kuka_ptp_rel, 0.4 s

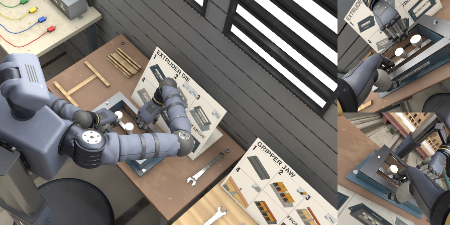R joints 66 50 -86 88 106 -94 -125, 430 -267 926, 2 2 -100, -94 33 -1, 32, tips 15 23 124, 21 70 125, 4 71 125, -12 71 122, -28 73 110. L joints 35 3 -86 114 -1 -101 68, 330 -120 927, 3 2 -100, -94 34 -2, 33, tips 15 -23 124, 21 -71 125, 4 -71 125, -12 -70 122, -28 -73 110. Torso joints 799. Base. Camera -397 -683 2677, 46 19 -87, 47 -88 6

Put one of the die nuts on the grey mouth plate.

R: PTP_REL {A1 1.34, A2 1.17, A3 1.06, A4 2.11, A5 0.81, A6 -1.25, A7 1.95}
R: GRIP(31.9)
L: PTP_REL {A1 0.80, A2 -0.92, A3 1.43, A4 2.22, A5 1.04, A6 -3.19, A7 -1.07}
L: GRIP(33.0)
